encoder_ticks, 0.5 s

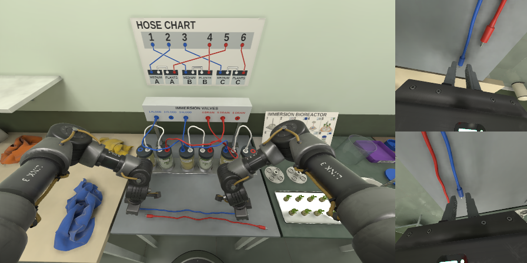R joints 74 8 -131 105 -72 -22 104, 352 -210 42, -2 -33 -94, 100 -4 0, 21. L joints 74 23 -129 106 -71 -28 87, 375 295 40, 1 33 -94, -100 4 0, 21. Torso joints 884. Base. Head 0 45. Camera 133 0 783, 71 0 -71, 0 -100 0
2894,2141,563,3241,1226,1803,3234,21,2892,2305,580,3253,1246,1724,3034,21,884,0,0,2048,2047,2558

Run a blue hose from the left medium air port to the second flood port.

2854,2109,542,3158,1225,1810,3215,21,2855,2270,561,3179,1254,1720,3015,21,884,0,0,2048,2047,2558
